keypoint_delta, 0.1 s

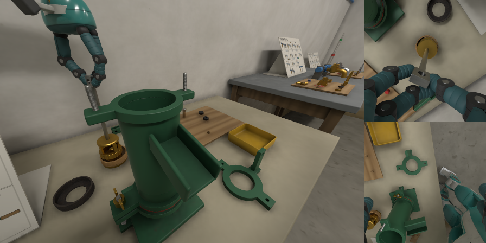R 197 -76 164, -1 100 0, 48 1 -88, 126, tips 0 -75 146, 12 74 147, -12 74 147. L -210 65 305, 3 100 -4, -99 3 12, 0, tips 0 10 144, 12 -21 146, -12 6 141. Base. Head 0 30. Camera 309, 0 50 87, 100 0 0

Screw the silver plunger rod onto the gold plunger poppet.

R500500500t500501500i500500500m500500500 L501501494503500502493500498t500477487i500532484m500510494 B500500500
